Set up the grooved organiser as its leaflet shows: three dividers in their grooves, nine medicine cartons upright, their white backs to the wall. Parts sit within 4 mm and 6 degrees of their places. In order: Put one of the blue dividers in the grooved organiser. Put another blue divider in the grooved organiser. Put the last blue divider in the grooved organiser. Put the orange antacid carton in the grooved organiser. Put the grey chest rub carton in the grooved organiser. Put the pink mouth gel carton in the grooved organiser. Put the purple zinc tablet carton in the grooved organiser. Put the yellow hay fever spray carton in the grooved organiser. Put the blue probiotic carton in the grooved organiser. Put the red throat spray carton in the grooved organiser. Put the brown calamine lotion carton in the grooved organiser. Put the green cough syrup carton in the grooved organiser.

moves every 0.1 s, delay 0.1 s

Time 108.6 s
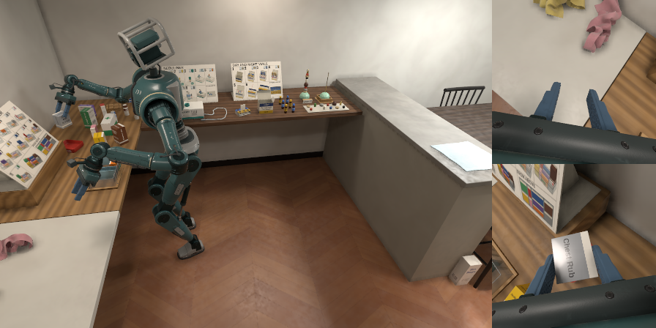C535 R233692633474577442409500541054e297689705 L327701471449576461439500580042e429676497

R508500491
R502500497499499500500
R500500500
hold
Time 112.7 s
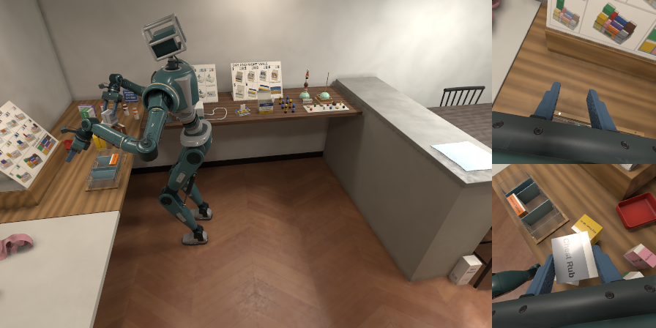C535 R296696647484577439403500526054e338698731 L288701539437576485478500597042e391676521

R520503447499487500500
R519503447500488500500e492498460
R519503446500488500500e494496458
R520504447500489500500e496495458
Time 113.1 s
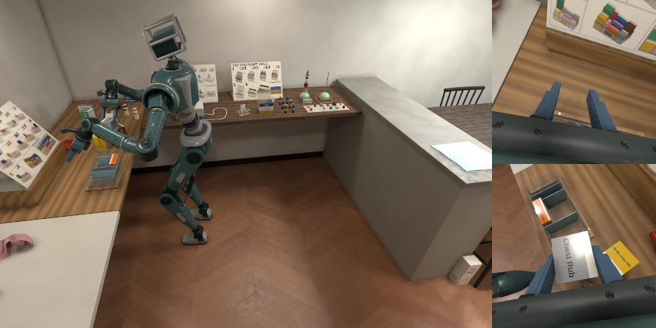C535 R304697624495577437400500507054e333697715 L288701539437576485478500597042e391676521

R519506449500490500500e499494461
R517513454499490500500e502497466
R514518461499491501500e505500473
R508520478499494500500
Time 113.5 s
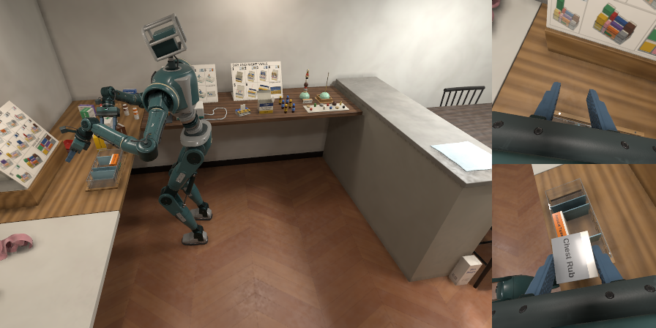C535 R312701603506577437400500491054e332694699 L288701539437576485478500597042e391675521

R503518493500497500500
R500512501500499500500
R500504501
hold
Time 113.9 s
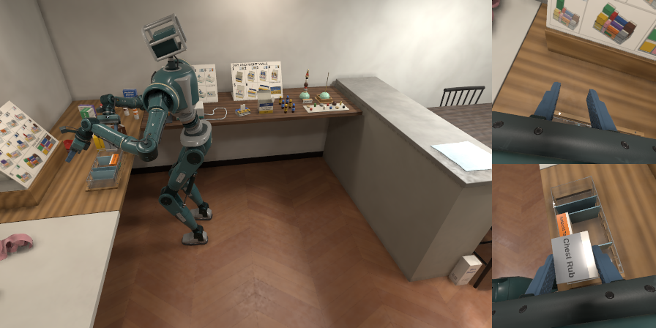C535 R314708597509577437401500485054e334696695 L288701539437576485478500597042e391676521

hold
R500500502500498499500
R501501504
R500505503
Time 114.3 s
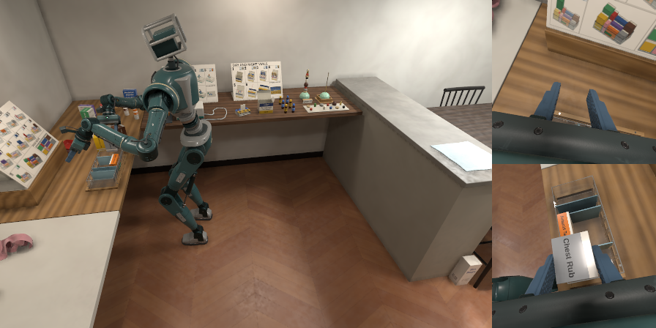C535 R314708597511577437401500483054e334696695 L288701539437576486478500597042e391676521

R500509501500499500500
R500512500
R500513500
R500512501
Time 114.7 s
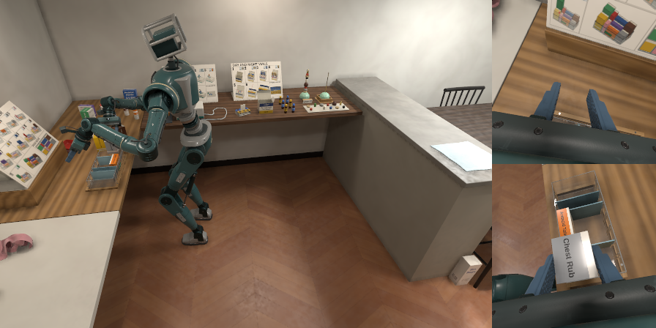C535 R314712598511577437402500482054e335697696 L288701539437576486478500597042e391676521

R500510501
R500507500
R500505500
hold
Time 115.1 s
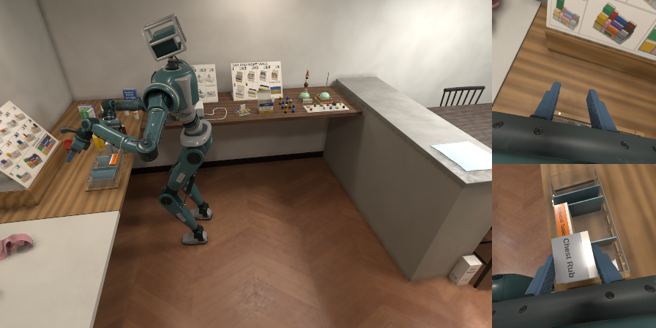C535 R314716598511577437402500483054e336699697 L288701539437576486478500597042e391676521

hold
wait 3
R500499499
hold
hold
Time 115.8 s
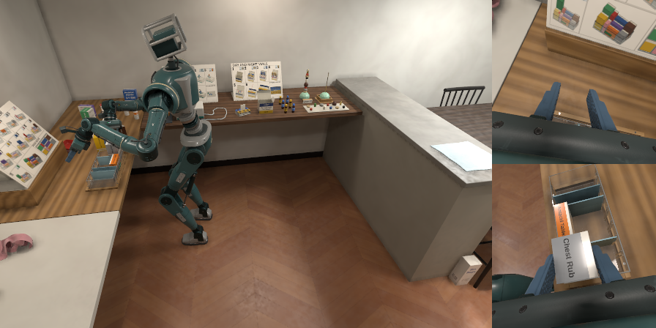C535 R314716598511577437402500482054e336699697 L288701539437576486478500597042e391676521

hold
R500506501
R500514501500500499500
R501520501
R502522501
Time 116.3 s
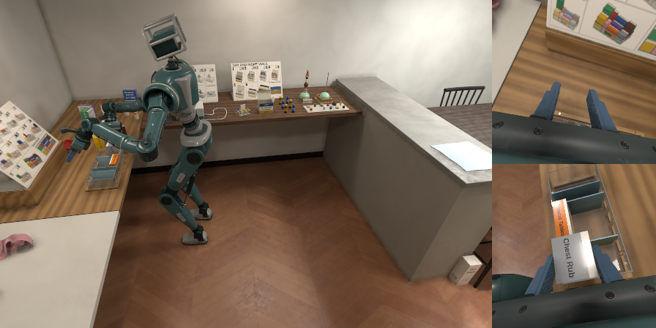C535 R314720598512577437402501483054e337700697 L288701539437576486478500597042e391676521

R502520501
R501516500e507508500
R500510500
R500506500
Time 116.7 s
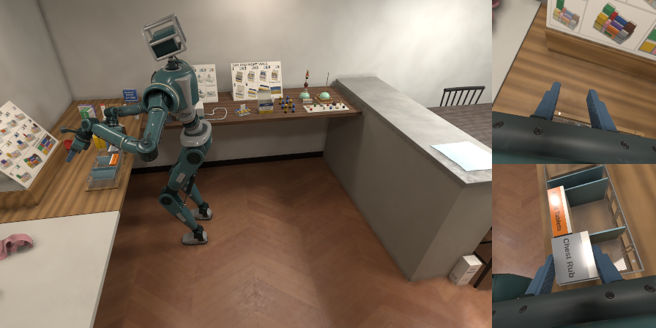C535 R315727598512577437402501482054e339703698 L288701539437576486478500597042e391676521

R500503500
hold
hold
R500501500500500500511 L500500500500500500536
hold
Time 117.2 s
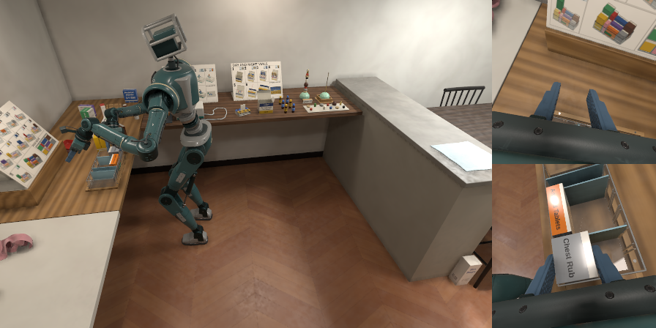C535 R315728598512577437402501483054e340704698 L288701539437576485478500597042e391676521

hold
hold
hold
hold
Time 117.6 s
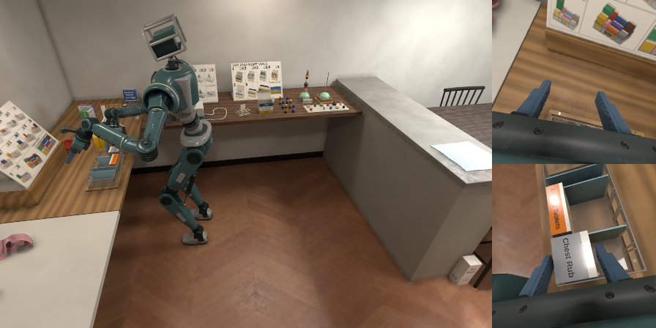C535 R315729598512577437402501483065e340704698 L288701539437576485478500597074e391676521

R500499500
R500496500
R500492500 L500500501
R500484501 L498501506
